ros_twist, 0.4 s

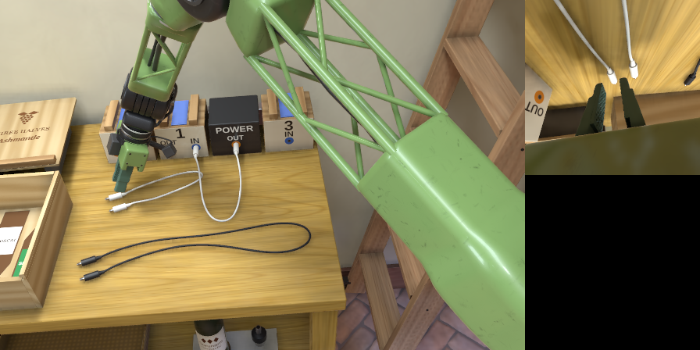R 1027 75 883, 18 41 -89, -92 40 0, 25. Base. Camera 141 390 1697, 57 -47 -68, -67 -74 -5

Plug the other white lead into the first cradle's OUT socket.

twist: {linear: {x: 0.009, y: 0.026, z: -0.063}, angular: {x: -0.02, y: 0.00, z: 0.05}}
gripper: {position: 0.025}
cmd_vel: {linear: {x: 0.000, y: 0.000}, angular: {z: 0.000}}
